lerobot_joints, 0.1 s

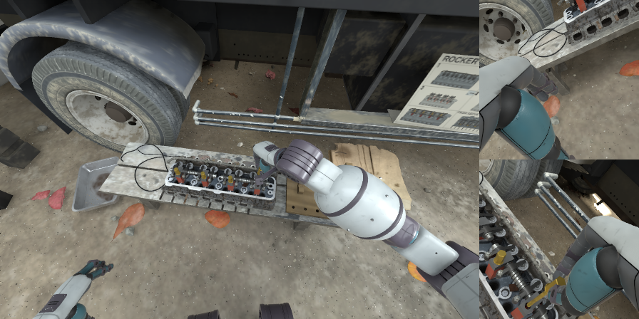R joints 52 40 -37 131 18 -80 40, 603 -122 615, 5 0 -100, 97 23 5, 1, tips 23 43 153, 25 72 155, 9 56 78. L joints -28 31 25 135 30 -37 10, 282 423 493, 0 0 -100, -100 0 0, 119, tips 21 13 152, 30 -130 154, 6 -130 154. Torso joints 253. Base. Head -6 55. Camera 257 -7 1189, 57 -6 -82, -10 -100 0
{"right_j1.pos": 51.7, "right_j2.pos": 40.4, "right_j3.pos": -37.2, "right_j4.pos": 131.4, "right_j5.pos": 17.5, "right_j6.pos": -80.1, "right_j7.pos": 39.7, "right_grip.pos": 1, "right_thumb_x.pos": 22.6, "right_thumb_y.pos": 42.7, "right_thumb_z.pos": 152.7, "right_index_x.pos": 25.0, "right_index_y.pos": 71.7, "right_index_z.pos": 154.9, "right_middle_x.pos": 8.8, "right_middle_y.pos": 55.9, "right_middle_z.pos": 78.2, "left_j1.pos": -28.3, "left_j2.pos": 30.7, "left_j3.pos": 24.7, "left_j4.pos": 134.8, "left_j5.pos": 30.3, "left_j6.pos": -37.2, "left_j7.pos": 10.0, "left_grip.pos": 100, "left_thumb_x.pos": 21.4, "left_thumb_y.pos": 13.5, "left_thumb_z.pos": 151.9, "left_index_x.pos": 30.0, "left_index_y.pos": -129.6, "left_index_z.pos": 153.6, "left_middle_x.pos": 5.8, "left_middle_y.pos": -130.1, "left_middle_z.pos": 154.5, "t1.pos": 253.1, "forward.pos": 0.0, "left.pos": 0.0, "turn_left.pos": 0.0, "pan.pos": -5.7, "tilt.pos": 55.3}

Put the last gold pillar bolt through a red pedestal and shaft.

{"right_j1.pos": 51.3, "right_j2.pos": 40.4, "right_j3.pos": -37.3, "right_j4.pos": 131.1, "right_j5.pos": 17.1, "right_j6.pos": -79.5, "right_j7.pos": 39.7, "right_grip.pos": 0, "right_thumb_x.pos": 30.7, "right_thumb_y.pos": 80.1, "right_thumb_z.pos": 135.5, "right_index_x.pos": 31.2, "right_index_y.pos": 35.8, "right_index_z.pos": 136.4, "right_middle_x.pos": 8.8, "right_middle_y.pos": 55.9, "right_middle_z.pos": 78.1, "left_j1.pos": -28.3, "left_j2.pos": 30.7, "left_j3.pos": 24.8, "left_j4.pos": 134.9, "left_j5.pos": 30.3, "left_j6.pos": -37.2, "left_j7.pos": 10.0, "left_grip.pos": 100, "left_thumb_x.pos": 21.4, "left_thumb_y.pos": 13.5, "left_thumb_z.pos": 151.9, "left_index_x.pos": 30.0, "left_index_y.pos": -129.6, "left_index_z.pos": 153.6, "left_middle_x.pos": 5.8, "left_middle_y.pos": -130.1, "left_middle_z.pos": 154.5, "t1.pos": 252.9, "forward.pos": 0.0, "left.pos": 0.0, "turn_left.pos": 0.0, "pan.pos": -5.7, "tilt.pos": 55.3}
